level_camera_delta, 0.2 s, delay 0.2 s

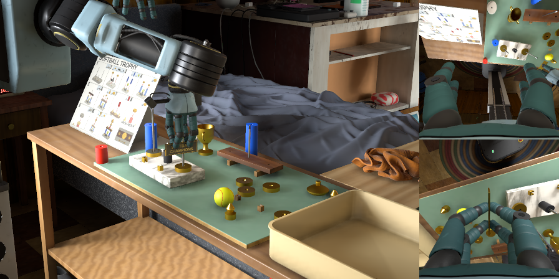R -72 495 1474, 0 100 0, -41 1 91, 0, tips 19 -6 130, 19 6 131, -19 6 131, -19 -6 131. L -217 211 1794, 0 100 0, 70 0 -72, 112, tips 19 66 131, 19 -66 131, -19 -66 131, -19 66 131. Base. Camera 654, 0 31 95, 100 0 0

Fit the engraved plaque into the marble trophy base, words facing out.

R448477564501579500500t500527481i500459463m500459461r500541463 L500500500500500500500 B500500500
